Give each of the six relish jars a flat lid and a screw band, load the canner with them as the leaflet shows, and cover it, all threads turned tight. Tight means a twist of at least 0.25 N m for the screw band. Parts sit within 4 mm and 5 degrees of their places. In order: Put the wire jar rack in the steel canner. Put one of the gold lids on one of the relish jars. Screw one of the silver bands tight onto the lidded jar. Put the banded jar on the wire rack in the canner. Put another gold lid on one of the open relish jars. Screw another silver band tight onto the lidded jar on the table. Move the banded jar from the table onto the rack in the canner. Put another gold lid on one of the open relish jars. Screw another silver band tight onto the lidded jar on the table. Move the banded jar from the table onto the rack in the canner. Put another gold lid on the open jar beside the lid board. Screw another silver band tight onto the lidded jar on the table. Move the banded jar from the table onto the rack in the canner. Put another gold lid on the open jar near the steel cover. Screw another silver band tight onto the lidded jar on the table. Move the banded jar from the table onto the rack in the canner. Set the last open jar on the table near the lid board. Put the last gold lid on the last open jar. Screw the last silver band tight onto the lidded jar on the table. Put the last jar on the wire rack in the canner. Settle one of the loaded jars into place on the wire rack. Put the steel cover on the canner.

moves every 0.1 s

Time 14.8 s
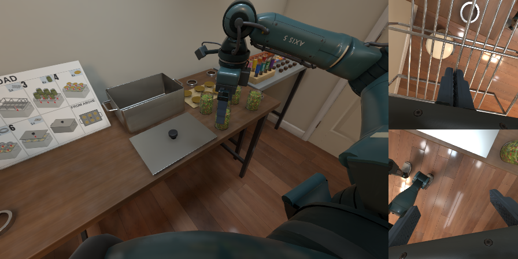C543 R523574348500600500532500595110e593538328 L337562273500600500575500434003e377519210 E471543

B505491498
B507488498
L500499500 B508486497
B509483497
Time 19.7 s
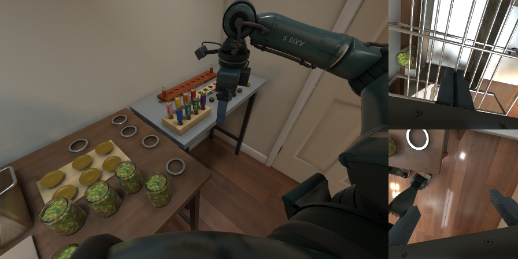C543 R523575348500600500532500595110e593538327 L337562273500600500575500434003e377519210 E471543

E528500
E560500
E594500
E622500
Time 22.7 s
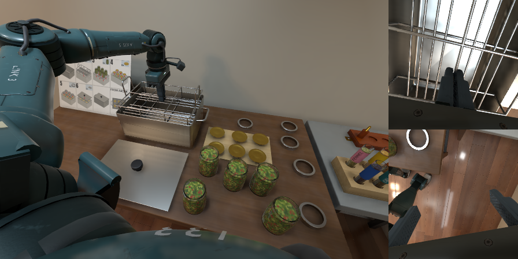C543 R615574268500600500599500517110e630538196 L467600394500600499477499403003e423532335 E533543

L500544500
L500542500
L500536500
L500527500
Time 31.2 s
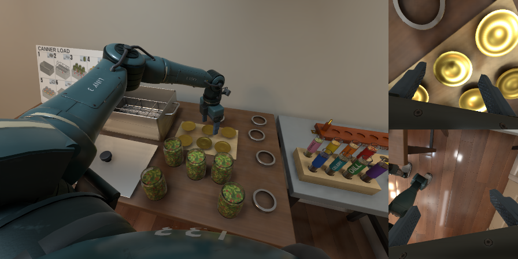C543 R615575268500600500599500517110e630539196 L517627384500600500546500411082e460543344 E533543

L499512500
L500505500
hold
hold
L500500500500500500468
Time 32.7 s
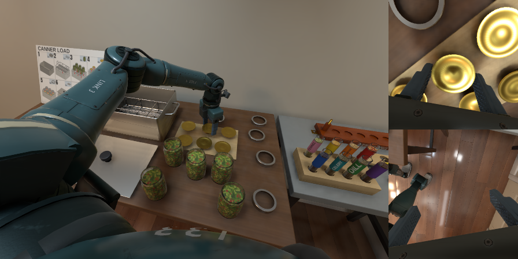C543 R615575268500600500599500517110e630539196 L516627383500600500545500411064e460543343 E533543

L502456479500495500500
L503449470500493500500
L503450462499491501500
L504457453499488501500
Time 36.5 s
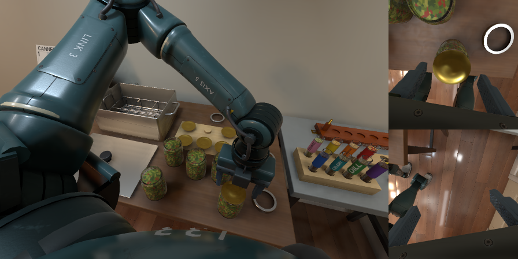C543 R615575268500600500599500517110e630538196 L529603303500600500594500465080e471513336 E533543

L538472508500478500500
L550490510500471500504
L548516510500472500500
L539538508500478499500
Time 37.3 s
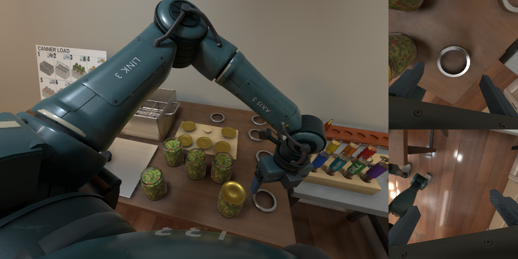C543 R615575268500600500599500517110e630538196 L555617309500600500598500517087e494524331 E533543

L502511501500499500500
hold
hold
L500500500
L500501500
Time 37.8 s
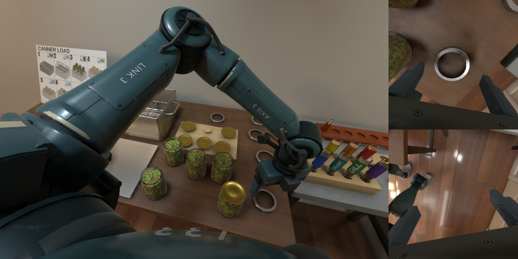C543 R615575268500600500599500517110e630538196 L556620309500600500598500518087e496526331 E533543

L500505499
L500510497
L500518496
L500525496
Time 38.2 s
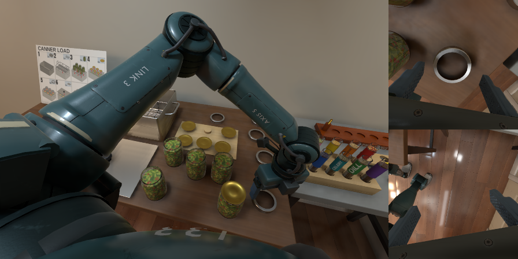C543 R615575268500600500599500517110e630538196 L556624308500600500598500518087e497528330 E533543

L500525497e509513497
L500520499e506510498
L500513500e503506499
L500508500
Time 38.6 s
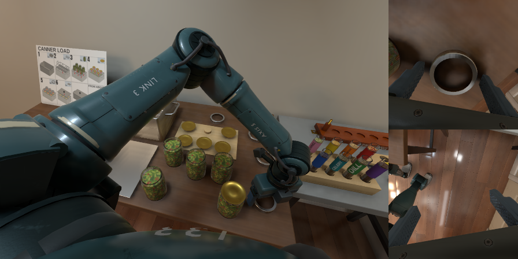C543 R615575268500600500599500517110e630539196 L555633307499600500598501518087e500533330 E533543

L500503500
hold
hold
L500500500500500500469
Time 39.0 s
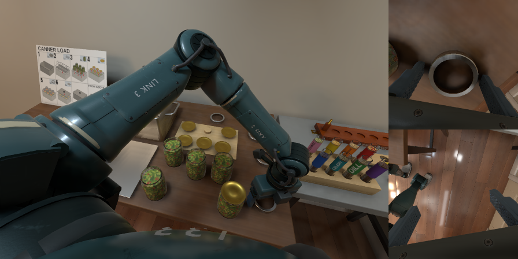C543 R615575268500600500599500517110e630539196 L555634307500600500598500518087e500533329 E533543

hold
hold
hold
hold
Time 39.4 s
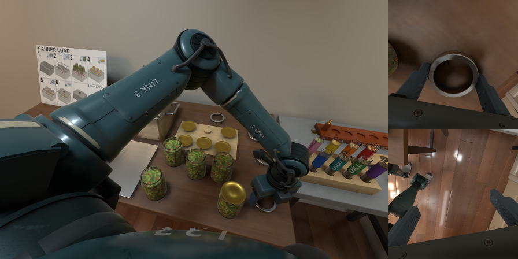C543 R615575268500600500599500517110e630539196 L555634307500600500598500518071e500533330 E533543

hold
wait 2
R494503502502498503500 L500493500
R485506506504495506496 L499484500
R471511511508490512500 L497470500500499500500
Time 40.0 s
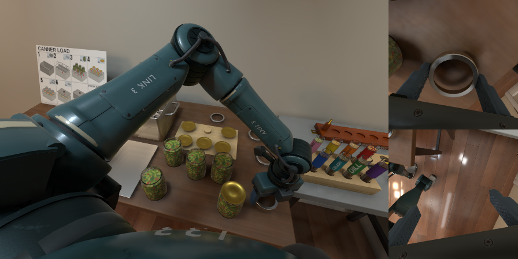C543 R611576270494600504597505522106e630539196 L555629307500600500598500518071e499531330 E533543

R459516516512486517493 L494458499500497500500
R451520518515484520500 L491447498500496500500
R447521520518483521497 L487444495500494500500
R445520521521482521500 L476449493500489500500
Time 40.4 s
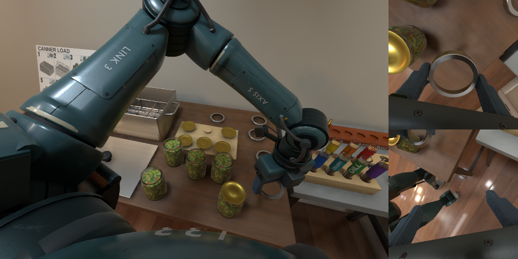C543 R590585277462590520584524549099e630545194 L551607306501600500596499526071e491517330 E533543

R445520522523483520496 L464458490499484501500
R445519522525485519500e499519499 L456474488499481501500
R445519521526486519496e498522505 L456489488500481501500
R447518520527487518500 L466497491500485501500
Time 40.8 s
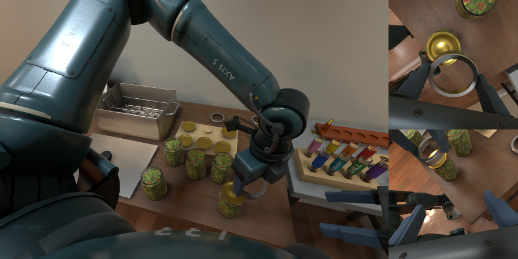C543 R566594286433565535562523575091e630554195 L533597301500600501586499550071e477505330 E533543

R448518520528489517500 L479500494499491500500
R452517519527492515500 L490501497499496500500e494495498
R458515517525494513497
R470511512519496510500
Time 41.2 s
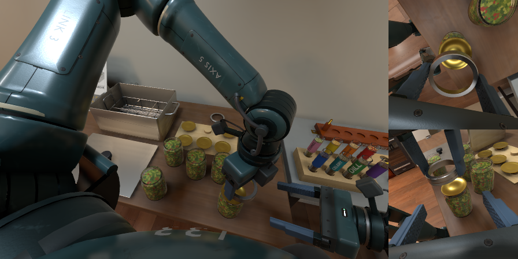C543 R546600293417533544548504588088e626571201 L529597299500600500583500555071e473503330 E533543

R482507507512498506500
R491503504
hold
R500501500500500501500
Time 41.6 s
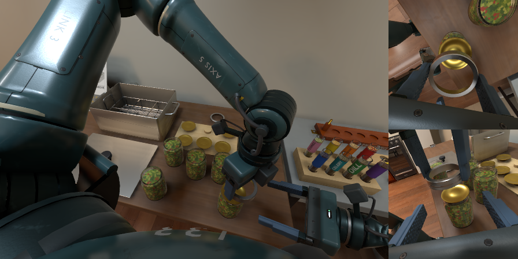C543 R542601294415527545547500588088e623578202 L529597299500600500583500555071e473503330 E533543

hold
R500500500500500500500
hold
hold
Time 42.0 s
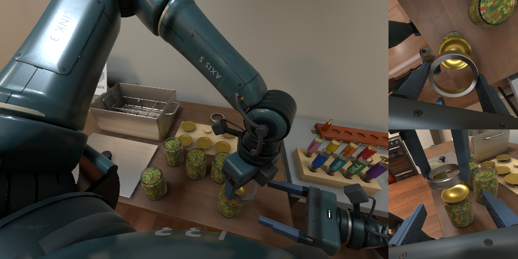C543 R543602294415527546547500588088e623578202 L529597299500600500583500555071e473503330 E533543

R496505501 L500501501
R492511504 L499503501
R486519509 L499507502
R480526513 L499509502
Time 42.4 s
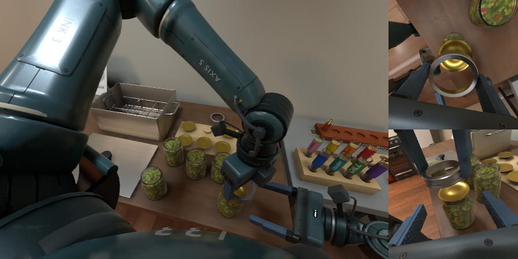C543 R538607297415527545547500588088e621581205 L529599300500600500583500555071e473503330 E533543

R476529514 L499510502
R475528514 L499509502
R478523513 L499507502
R481519511 L500505502
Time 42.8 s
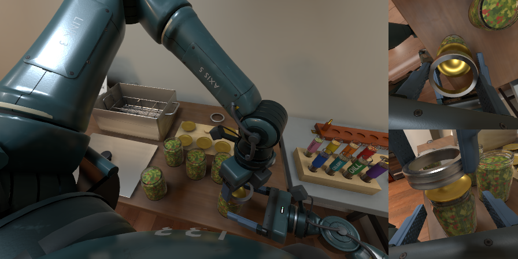C543 R528618303415526545547500588088e615590214 L529602301500600500583500555071e474505331 E533543

R486513508
R492507504
R497503502
hold
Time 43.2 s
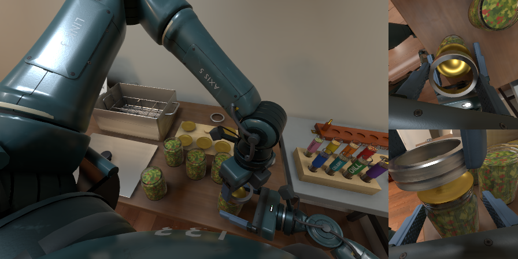C543 R524621304415527545547500588088e612593217 L529603301500600500583500555071e474505331 E533543

hold
R500500500500500500462
hold
hold
hold
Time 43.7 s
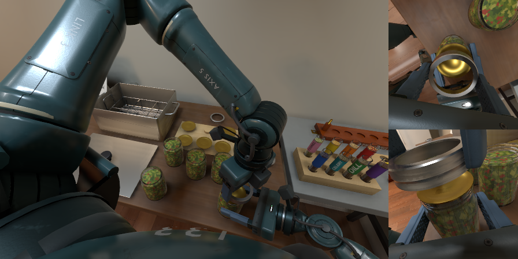C543 R524621304415527545547500588069e612593217 L529603301500600500583500555071e474505331 E533543

hold
hold
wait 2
L497505503
L495510505
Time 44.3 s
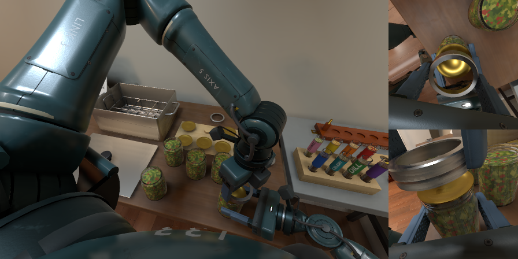C543 R524621304415527545547500588068e612593217 L528603301500600500583500555071e474506331 E533543

L496511504
L498510502
L500506501
L500502500
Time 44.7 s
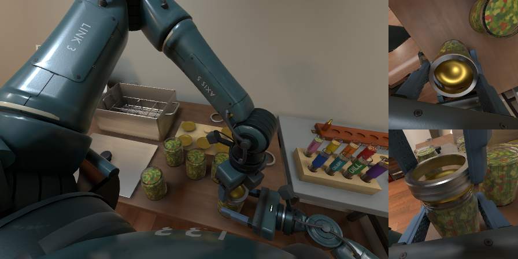C543 R524621304415527545547500588068e612593217 L527607302500600500583500555071e475508332 E533543

hold
hold
L500501500
L501503500
L501505500
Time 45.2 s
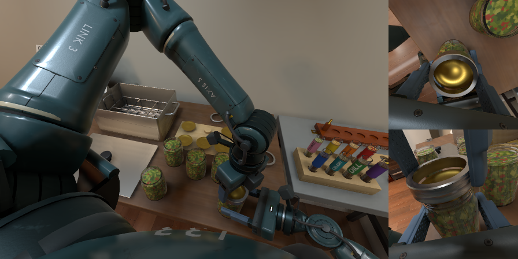C543 R524621304415527545547500588068e612593217 L527608302500600500583500555071e475508332 E533543

L500506500
hold
L500501500
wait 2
L500503500
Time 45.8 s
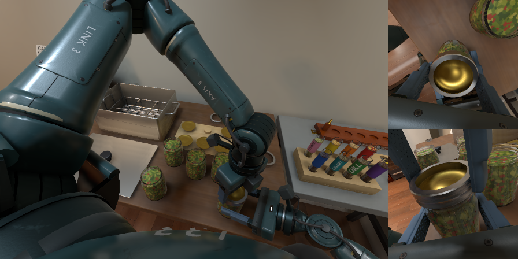C543 R524621304415527545547500588068e612593217 L527610302500600500583500555071e476509333 E533543

L500506500500501500500
L500505500500511500500
L500502500500523500500
L500503500500537500500
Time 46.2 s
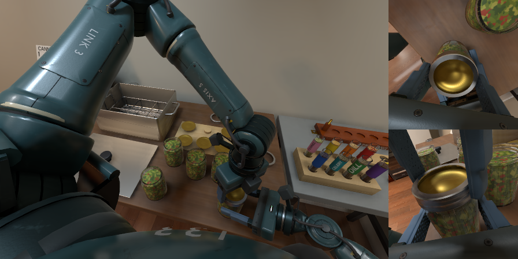C543 R524621304415527545547500588068e612593217 L527611302500600500591500541071e476510333 E533543

L500503500500548500500
L499503500500554500500e499506503
L499503500500555500500
L499503501501555500500
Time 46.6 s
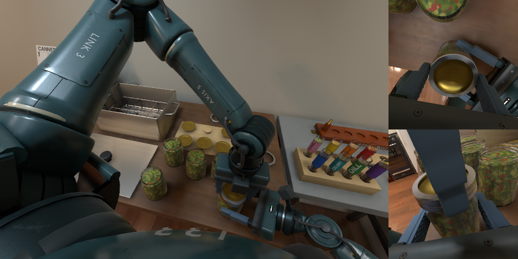C543 R524622304415527545547500588068e612593217 L527611302500600500595500468071e475513335 E533543

L500503501501555500500
L500503501500555501500
L500503501500555501500e500505502
L500503501501555501500
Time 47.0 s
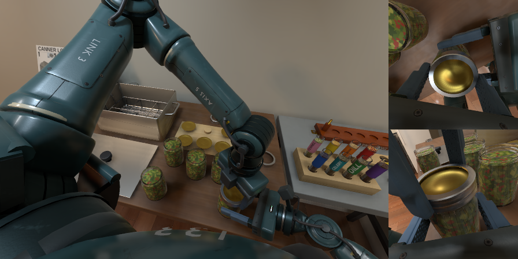C543 R524622304415527545547500588068e612593217 L527611303500600499543499409071e474516336 E533543

L500503501501555500500
L500503501501555500500
L500503501501555500500e501504501
L500502501501555500500
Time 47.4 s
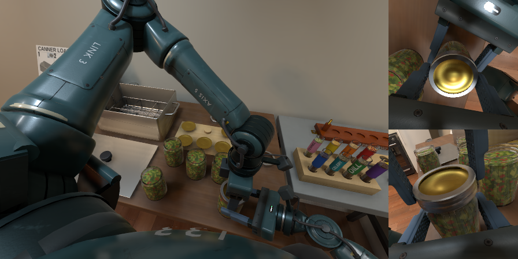C543 R524622304415527546547500588068e612593217 L527611303500600499464499407071e473518337 E533543

L500502501501555500500
L501502501501555500500
L501502501501555500500e502503500
L501502501501555500500
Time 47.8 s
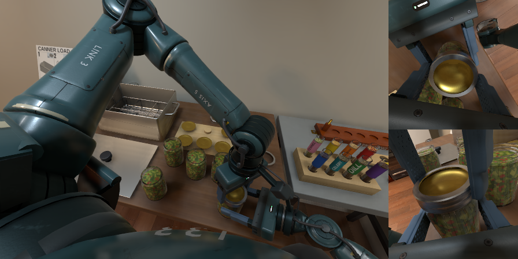C543 R524621304415527545547500588068e612593217 L527612303500600499408499462071e472520338 E533543

L501502500501555500500
L501502500501555500500e501503501
L501502500500555500500
L501502500500555500500
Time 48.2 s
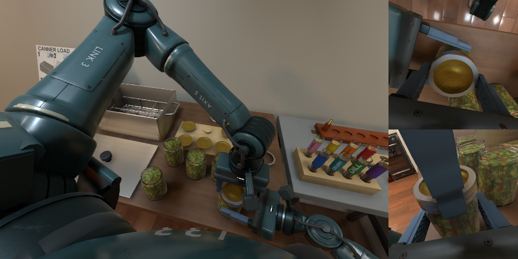C543 R524621304415526545547500588068e612593217 L527612303500600500408500540071e472521339 E533543

L501502500500555500500e500503501
L501502500500555500500
L501502500500555500500
L500502500500555500500e501502500
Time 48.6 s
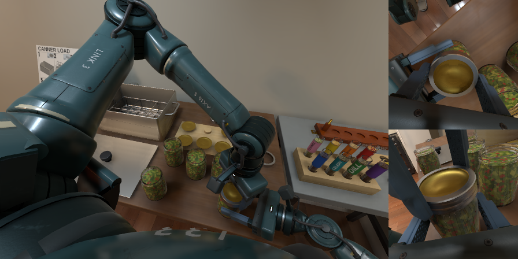C543 R524622304415527545547500588068e612593217 L527612303500600500465500594071e472522339 E533543

L500502499501553500500
L500502500501543500500
L500502500500531500500
L500502500500518500500
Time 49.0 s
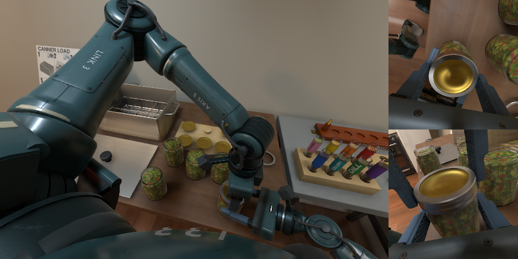C543 R524622304415527545547500588068e612593217 L527612303500600499527501596071e471523339 E533543

hold
hold
hold
L500501500501500500510
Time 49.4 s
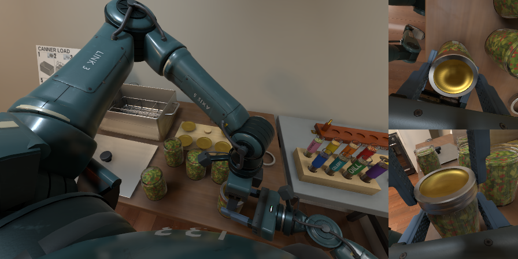C543 R524622304415527545547500588068e612593217 L527612303500600499533501594071e471523339 E533543

L500500500501498500509
L500500500500490500500
L500500500500478500500
L500500500500464500500e502496498
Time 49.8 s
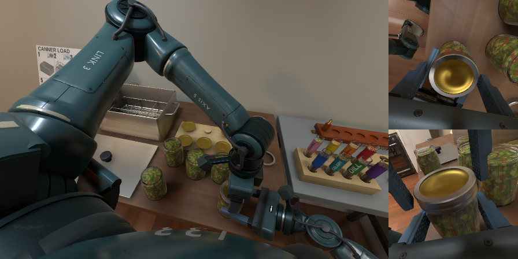C543 R524622304415527545547500588068e612593217 L527612302500600500517500598080e472523339 E533543

L501500500500453500500
L501499501500448500500
L500499501500447499500e500497499
L500500501500447499500
